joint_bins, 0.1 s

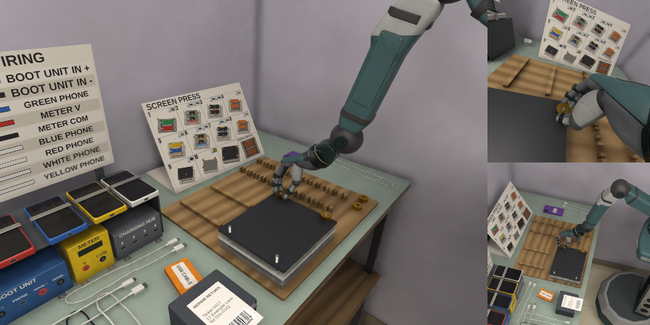R joints -15 52 113 -27 34, 593 174 84, 7 36 -93, 98 -20 0, 20, tips 17 27 124, 24 64 126, 6 61 124. Torso joints 743. Base. Camera 83 735 563, 68 -57 -46, -63 -77 1

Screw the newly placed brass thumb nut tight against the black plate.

128 128 128 128 128 18 129 119 131 129 133 130 128 132 129 128 128 128 128
